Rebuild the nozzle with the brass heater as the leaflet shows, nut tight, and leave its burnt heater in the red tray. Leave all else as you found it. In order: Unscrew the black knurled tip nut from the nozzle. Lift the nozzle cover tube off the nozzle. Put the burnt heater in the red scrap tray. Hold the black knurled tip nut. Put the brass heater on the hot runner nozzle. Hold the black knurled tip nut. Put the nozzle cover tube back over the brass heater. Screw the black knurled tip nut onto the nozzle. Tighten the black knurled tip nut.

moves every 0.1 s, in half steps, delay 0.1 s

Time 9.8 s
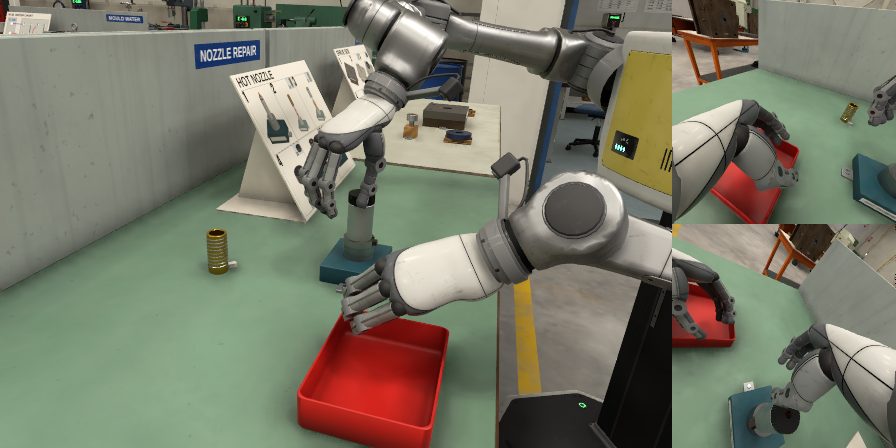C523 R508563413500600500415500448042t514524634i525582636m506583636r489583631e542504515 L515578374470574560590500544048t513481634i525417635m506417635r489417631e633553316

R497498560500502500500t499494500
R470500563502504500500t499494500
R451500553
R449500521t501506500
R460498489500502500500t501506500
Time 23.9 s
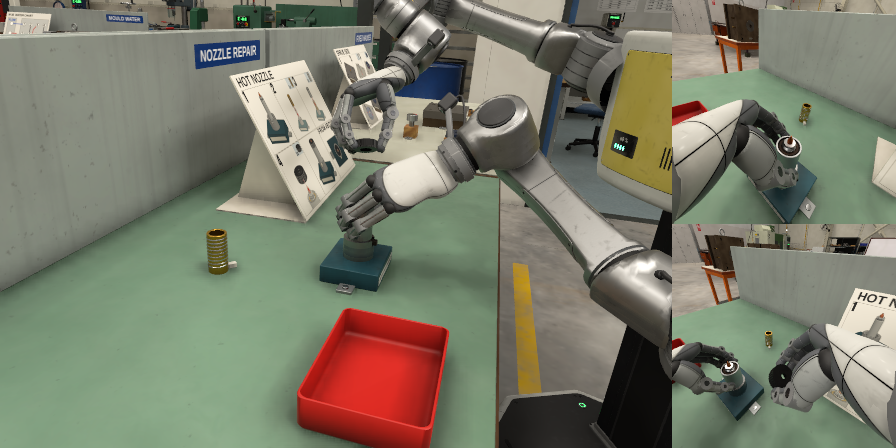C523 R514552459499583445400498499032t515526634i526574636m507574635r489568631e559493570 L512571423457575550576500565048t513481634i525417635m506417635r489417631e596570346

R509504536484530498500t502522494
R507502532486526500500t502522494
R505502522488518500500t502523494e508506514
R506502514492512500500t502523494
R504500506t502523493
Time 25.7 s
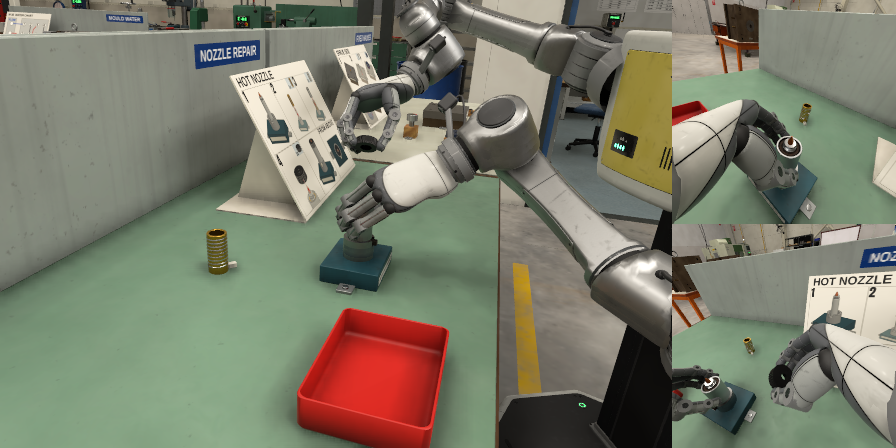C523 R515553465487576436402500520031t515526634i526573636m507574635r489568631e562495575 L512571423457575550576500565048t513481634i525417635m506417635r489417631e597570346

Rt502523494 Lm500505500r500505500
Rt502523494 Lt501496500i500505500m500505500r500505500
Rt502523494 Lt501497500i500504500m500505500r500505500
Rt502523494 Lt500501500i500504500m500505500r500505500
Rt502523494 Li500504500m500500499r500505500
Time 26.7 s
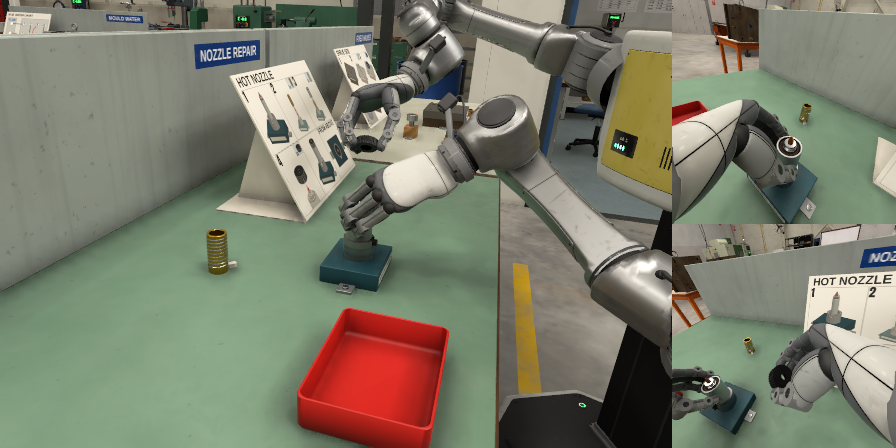C523 R515553465487576436402500520032t515526634i526573635m507574635r489568631e562495575 L512571423457575550576500565033t514475634i525426635m506426635r489430631e596570346

Rt502523493 L502452500t501484497r500501500e480470498
Rt502524493 L502438500t501483496i499510498m500507498
Rt502524493 L502432500t501483496
Rt502523493 L504432500t501483496
Rt502523493 L500434498t501483496
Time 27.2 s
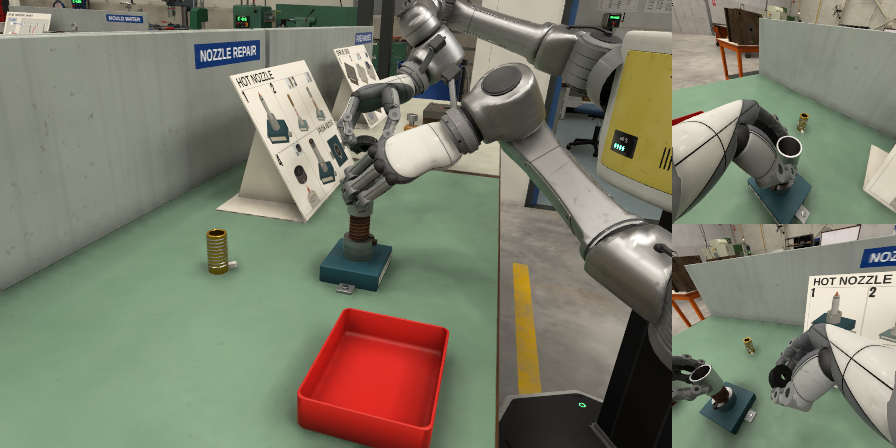C523 R515553465487576436402500520032t515526634i526573635m507574635r489568631e562495575 L512558423457575550576500565032t514474634i525426635m507426635r489431631e591561346

Rt503523493 L496436496t501483496e478458499
Rt503523494 L486462484500498500500t501483496e488470496
Rt503523494 L469506467500490498500t501483496e502496494
Rt503523494 L455546455498486498500t501483496e512520496
Rt503523494 L449568451498484500500t501483496e518530498
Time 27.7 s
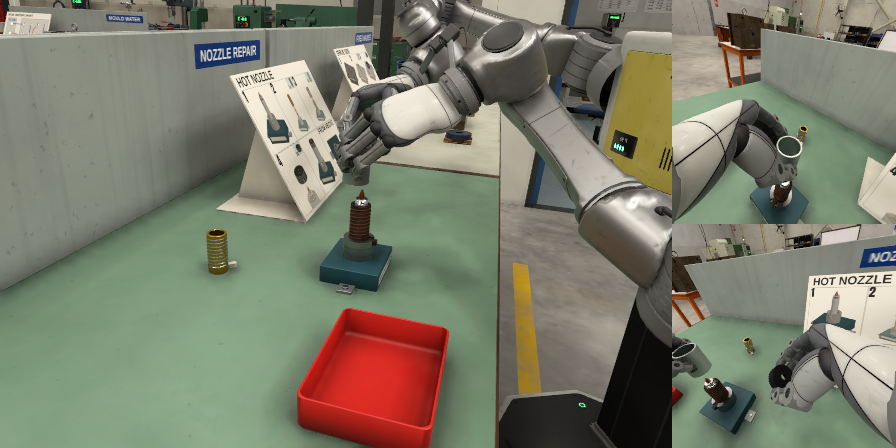C523 R515553465487576436402500520032t515526634i526573635m507574635r489568631e562495575 L507551418456576548573499568032t514474634i525426635m507426635r489431631e589557345

Rt503524494 L447578451498484500500t501483496e520534498
Rt503524494 L447580451498486500500t501483496e516532502
Rt503524493 L453574455498486500500t501483496e512530506
Rt503524493 L465564463498486500500t501483496e508526510
Rt503523493 L477552473498490500500t501483496e506522510
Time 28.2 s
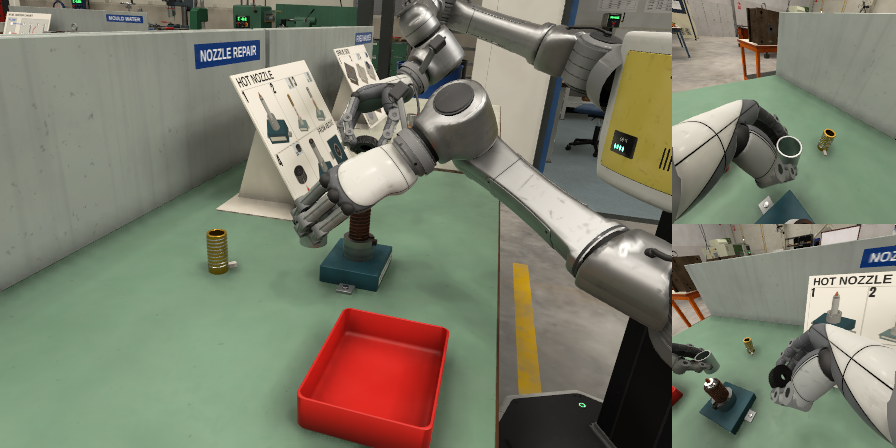C523 R515553465487576436402500520032t515526634i526573635m507574635r489568631e562495575 L493571406451577541564500577032t514474634i525426635m507426635r489431631e593564346

Rt503523493 L486542486t501483496e506520508
Rt503523493 L492538492500498500500t500483496e506518506
Rt503523494 L496536494t500483496e508518506
Rt503523494 L500534496t500483496e508518504
Rt503523494 L502530498t500483496e508516504
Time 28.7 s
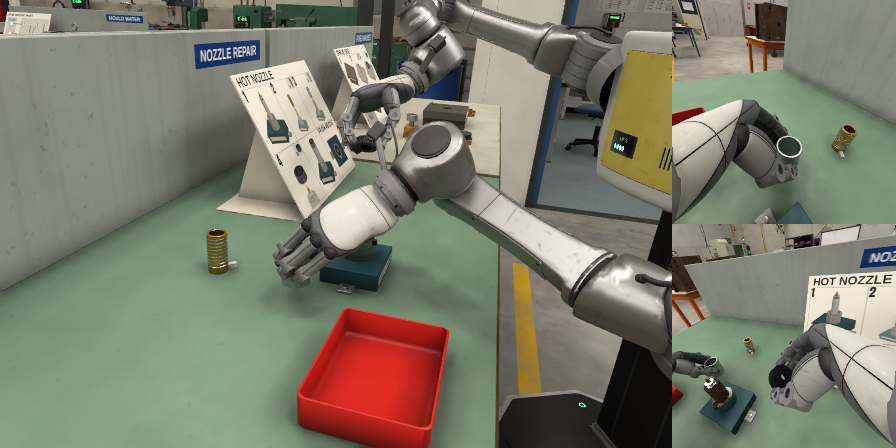C523 R515553465487576436402500520032t515526634i526573635m507574635r489568631e562495575 L489582402450578539561500579032t514474634i525426635m507426635r489431631e595569347

Rt503523494 L502522500t500483496e506512504
Rt503524494 Lt500483496
Rt503524494 Lt500483496
Rt503524493 Lt500483496
Rt503524493 Lt500483496
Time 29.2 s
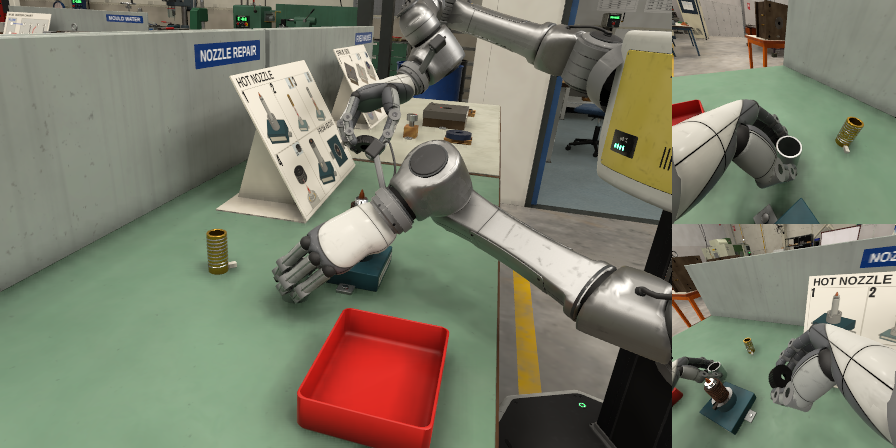C523 R515553465487576436402500520032t515526634i526573635m507574635r489568631e562495575 L489586402450577539561500579033t514475634i525426635m507426635r489431631e596570347

Rt503524493 L502500500t500491498i500505499m500504499
Rt503524493 Lt500499500i500501500m500501500
Rt503523493 Lt500501500i500499500m500499500r500499500
Rt503523493
Rt503523493 L502498500t500501500i500499500m500499500r500498500
Rt503523494 L502496500i500499500m500498500r500498500
Rt503523494 L508488496t499504500i500495500m500494500r500495500
Rt503523494 L516476488t499505500i500493500m500493500r500490500
Rt503524494 L526462485r500489500
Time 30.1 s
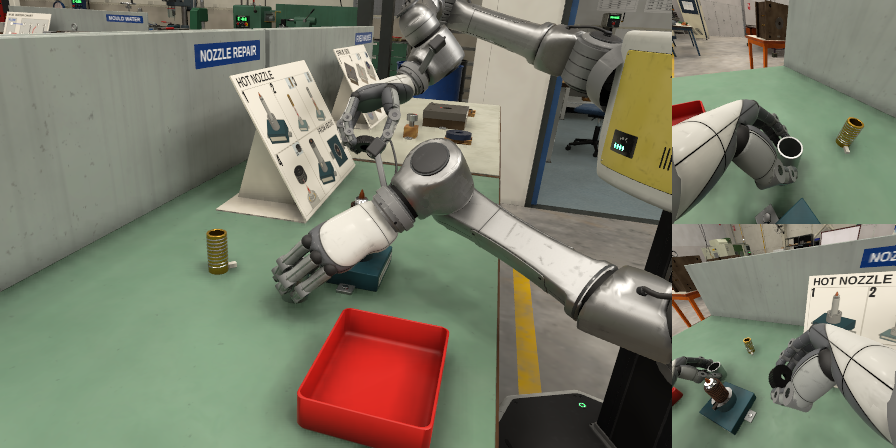C523 R515554465487576436402500520032t515526634i526573635m507574635r489568631e562495575 L490584401450578538561500579044t514480634i525420635m507419636r489425631e596570346

Rt503524493 L536450483t500501500
L546446495500504502500e513478472
L556446513502510502500e513478472
L567446536502516502500e510484480
L575446554502520502500e504488488
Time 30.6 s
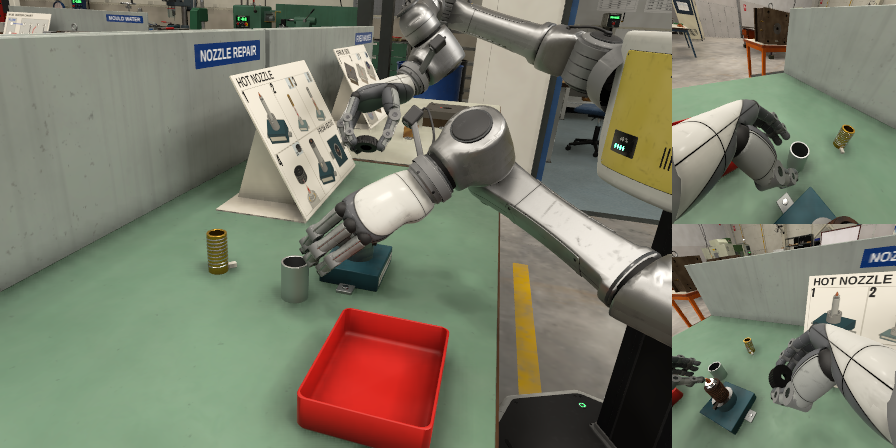C523 R515553465487576436402500520031t515526634i526573635m507574635r489568631e562495575 L503571403451576542566500576048t513481634i525417635m507417636r489417631e600565339

L573452560502520502500e500490494
L563464558502520500500
L541482551502516500500
L517504544
L497522536
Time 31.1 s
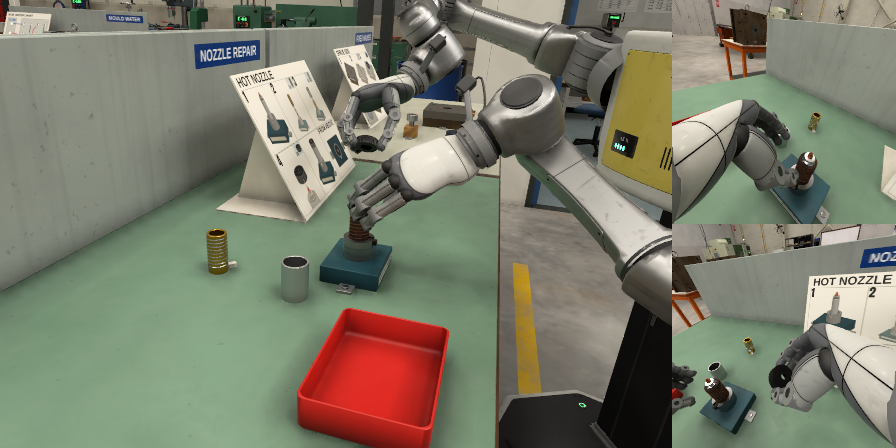C523 R515553465487576436402500520031t515526634i526573635m507574635r489568631e562495575 L516565417456575550575500566048t513481634i525417635m507417636r489417631e599565340

L487530530
L485530524
L488526520
L490518514
hold
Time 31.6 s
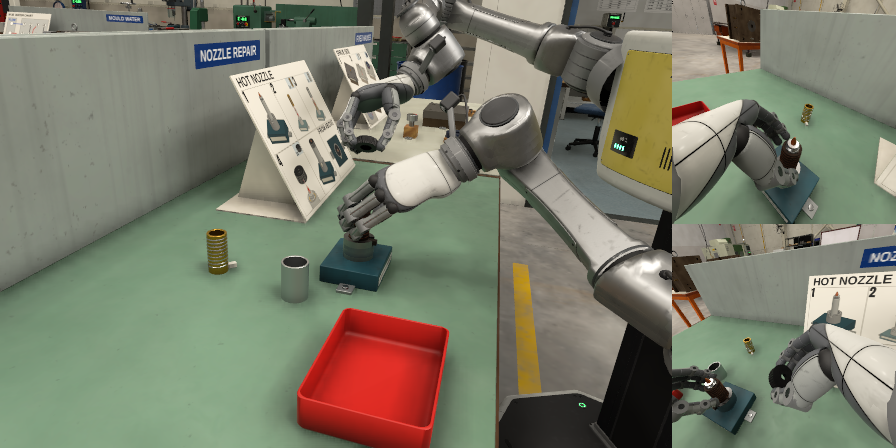C523 R515553465487576436402500520031t515526634i526573635m507574635r489568631e562495575 L512572423457575550575500566048t513481634i525417635m507417636r489417631e597570346

hold
hold
Lt500497500i499502500m500502500r500502500
Lt501494500i499505500m500506500r500505500
Li500505500r500505500
Lt501496500i500505500m500506500r500505500
